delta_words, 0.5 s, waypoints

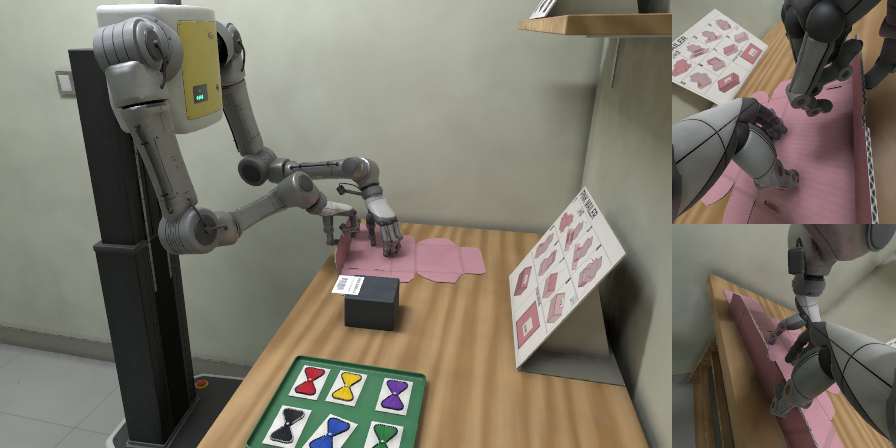R 22 574 1411, 22 97 3, 84 -21 50, 22, tips 16 25 121, 17 80 123, 7 47 81, -11 43 71. L 123 612 1456, 1 100 0, -50 0 87, 61, tips 13 -15 133, 24 -94 135, 6 -90 135, -11 -94 131. Base. Camera 1430, 0 35 94, 100 1 0

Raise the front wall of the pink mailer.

R right 19 down 9 near 13 tipaway 0 close 3t501503500i500500500m500500500r500500500 L left 4 down 17 away 1 tipleft 1 open 4t499503501i501503501m500497501r500500500 B500500500
